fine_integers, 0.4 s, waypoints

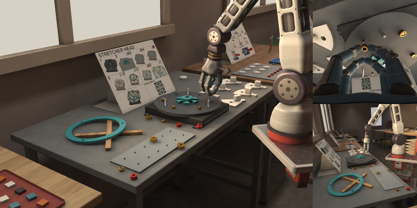R 529 -307 103, 10 -15 -98, 84 55 0, 10, tips 18 -14 146, 18 13 146, -18 5 145, -18 -6 145. Base. Camera 954 1147 584, -12 -93 -34, -99 14 -2
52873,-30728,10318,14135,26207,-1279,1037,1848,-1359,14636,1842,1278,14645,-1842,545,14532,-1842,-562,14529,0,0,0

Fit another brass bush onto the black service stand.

52653,-31029,8791,14151,26215,-1376,0,1848,-240,14166,1842,-332,13965,-1842,-655,13923,-1842,636,13921,-12,-15,-4
